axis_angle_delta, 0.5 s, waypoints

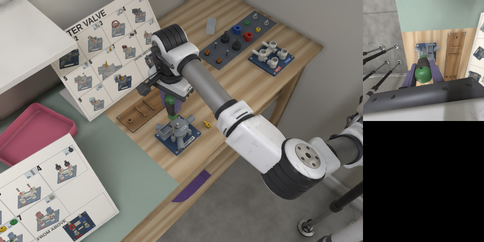R 678 287 227, -1 2 -100, 98 17 -1, 31. Base. Camera 299 631 931, 38 -39 -84, -71 -70 0

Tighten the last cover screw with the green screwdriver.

position: 0.1 0.0 -0.7; rotation: -0.93 -0.31 -0.20 0.2; gripper: 2.2
